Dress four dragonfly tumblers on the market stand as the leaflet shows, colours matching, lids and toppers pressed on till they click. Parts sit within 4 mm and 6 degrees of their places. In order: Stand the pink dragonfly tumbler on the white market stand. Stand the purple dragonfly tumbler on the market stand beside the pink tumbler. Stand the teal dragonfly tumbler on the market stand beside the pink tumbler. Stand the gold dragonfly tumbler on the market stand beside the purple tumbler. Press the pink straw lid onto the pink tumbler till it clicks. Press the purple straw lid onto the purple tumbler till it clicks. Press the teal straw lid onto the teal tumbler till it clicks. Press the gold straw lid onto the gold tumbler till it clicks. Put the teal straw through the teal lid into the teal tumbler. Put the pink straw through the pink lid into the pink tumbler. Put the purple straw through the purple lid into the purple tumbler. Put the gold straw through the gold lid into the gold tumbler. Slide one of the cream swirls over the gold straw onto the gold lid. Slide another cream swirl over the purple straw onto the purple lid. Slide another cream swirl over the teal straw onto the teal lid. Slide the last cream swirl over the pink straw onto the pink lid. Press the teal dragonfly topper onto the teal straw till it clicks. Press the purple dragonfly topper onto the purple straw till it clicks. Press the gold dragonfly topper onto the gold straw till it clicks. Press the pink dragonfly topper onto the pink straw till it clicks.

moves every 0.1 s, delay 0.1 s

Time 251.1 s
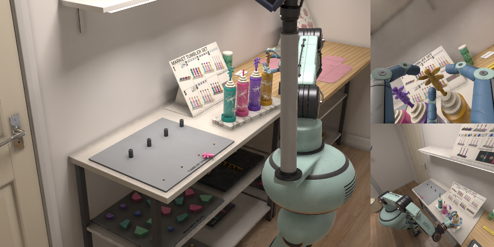C526 R604695838426492567525589538055t500465636i532518637m469517636e627642735

hold
R501500500
R507501492
R514502482498499500500t500501498i497499496m503499496
R508506468489497499500t500503498i498499500m501499500
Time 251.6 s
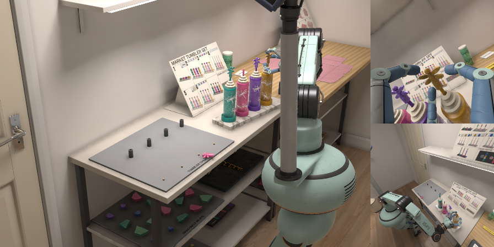C526 R605695838426492567525589538054t500465636i531517636m469517637e628642734

R496511456478494498500t500503499i496498499m504498499
R482513451471494497500t500501497i499499498m501499498
R473515451468494495500t500499501i498499499m502499499
R467516452467495493500t500502500i496498498m504498498
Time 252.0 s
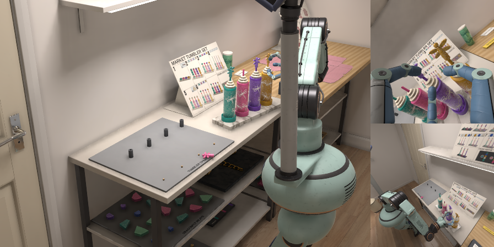C526 R605700820422512562525596513047t500468634i527516634m473516634e628628728

R465516452468497491500t500500499i501501499m499501499
R462516451470498489500
R462516452473498487500t500499499
R461516452475498485500
